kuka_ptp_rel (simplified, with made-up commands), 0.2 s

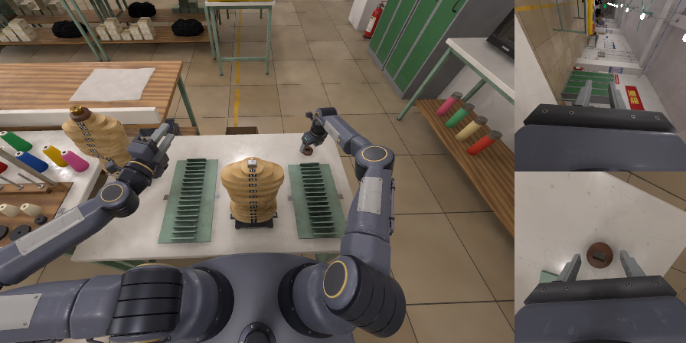R joints 24 84 50 36 110 -67 -18, 697 -280 25, 14 7 -99, 45 -90 0, 74. L joints 93 61 94 139 1 -30 9, 476 246 365, 96 -29 0, 0 0 100, 31. Torso joints 534. Base. Camera 44 -2 788, 56 -2 -83, -3 -100 0

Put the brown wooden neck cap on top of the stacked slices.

R: PTP_REL {A1 0.21, A2 0.36, A3 -0.12, A4 0.17, A5 -0.16, A6 0.47, A7 0.09}
